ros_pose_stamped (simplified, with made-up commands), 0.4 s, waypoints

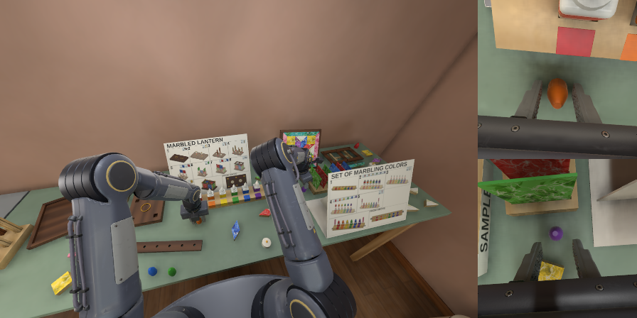R 506 -464 77, 0 -37 -93, -100 0 0, 40. L 446 91 15, 0 0 -100, 0 -100 0, 40. Base. Camera 55 -18 735, 72 -16 -67, -21 -98 0
right_pose: {position: {x: 0.5055, y: -0.4642, z: 0.0769}, orientation: {x: 0.694, y: -0.694, z: 0.133, w: 0.134}}
right_gripper: {position: 0.0397}
left_pose: {position: {x: 0.4460, y: 0.0913, z: 0.0150}, orientation: {x: 1.000, y: 0.001, z: -0.001, w: 0.000}}
left_gripper: {position: 0.0396}
base: {forward: 0.0000, left: 0.0000, turn_left: 0.000}

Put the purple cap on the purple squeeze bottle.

right_pose: {position: {x: 0.5057, y: -0.4642, z: 0.0768}, orientation: {x: 0.694, y: -0.694, z: 0.133, w: 0.134}}
left_pose: {position: {x: 0.4458, y: 0.0913, z: 0.0144}, orientation: {x: 1.000, y: 0.001, z: 0.000, w: 0.001}}
left_gripper: {position: 0.0187}
base: {forward: 0.0000, left: 0.0001, turn_left: 0.000}
